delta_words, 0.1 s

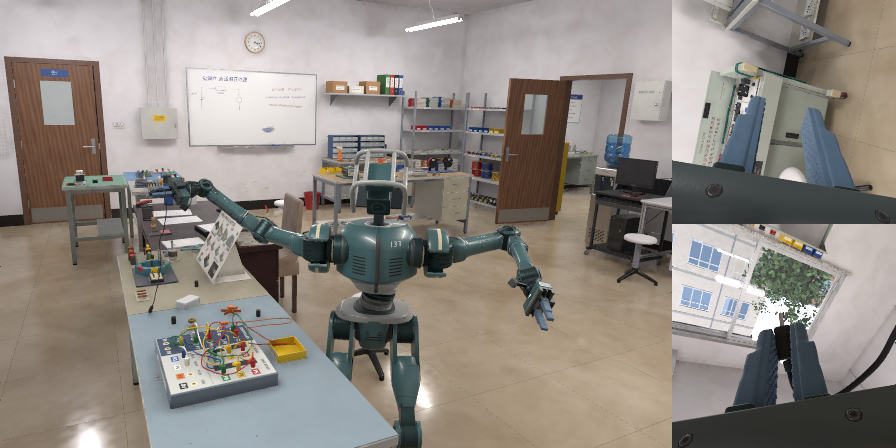R -686 346 1888, -75 0 -67, 54 59 -60, 12. L 641 613 1381, -7 35 -93, -17 92 36, 30. Base. Camera 846, 1 23 97, 100 -2 0

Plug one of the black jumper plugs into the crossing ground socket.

R right 1 up 51 near 2 tipnear 11 cw 6 tipleft 3 close 12 L right 0 B500500500
